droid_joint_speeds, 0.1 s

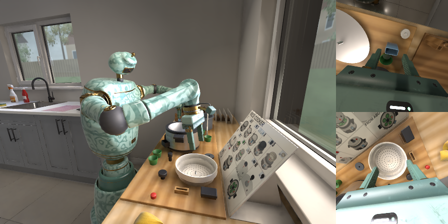R joints 98 44 -73 91 -145 125 20, 584 -266 188, 16 -5 -99, -33 -94 -1, 78. L joints 114 90 -106 118 120 -104 60, 388 445 98, 0 0 -100, 1 100 0, 58. Torso joints 251. Base. Camera 615 -840 457, -24 94 -24, 97 24 -3

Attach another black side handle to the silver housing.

[0.09, -0.04, -0.46, -0.42, -0.04, -0.27, 1.44, 0.29, -0.02, -0.02, -0.01, -0.01, -0.02, 0.03, -0.01, 0.47, 0.006, 0.000, 0.000, 0.00]
